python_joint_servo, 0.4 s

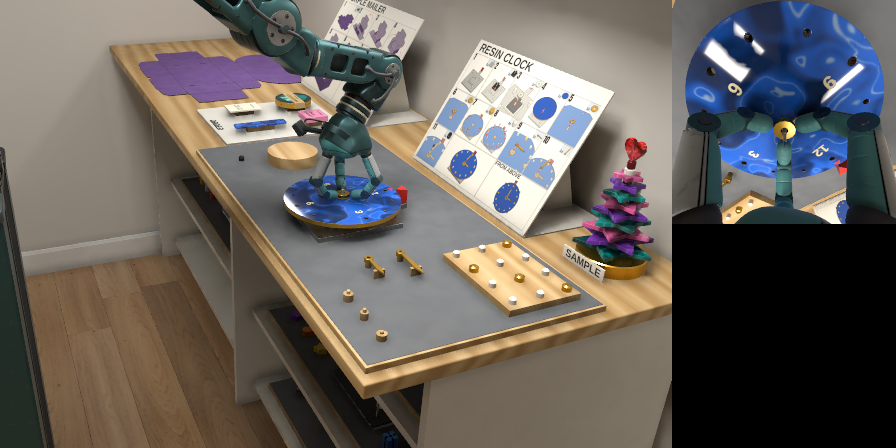R joints -18 44 30 1 -114 1, 493 133 893, 0 0 -100, 96 29 0, 29, tips 0 -23 137, 20 11 136, -20 12 137. Torso joints 817. Base. Camera 9 -1034 1467, 34 83 -45, 93 -36 4
arm.servo_j([-0.308, 0.764, 0.531, 0.012, -1.989, 0.018])
arm.gripper.move(0.029)
arm.move_thumb(0.000, -0.023, 0.137)
arm.move_index(0.020, 0.011, 0.136)
arm.move_middle(-0.020, 0.012, 0.137)
torso.move(0.817)
base.move(0.000, 0.000, 0.000)

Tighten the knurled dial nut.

arm.servo_j([-0.422, 0.634, 0.789, -0.467, -1.945, -0.763])
arm.gripper.move(0.030)
arm.move_index(0.019, 0.011, 0.136)
arm.move_middle(-0.021, 0.012, 0.137)
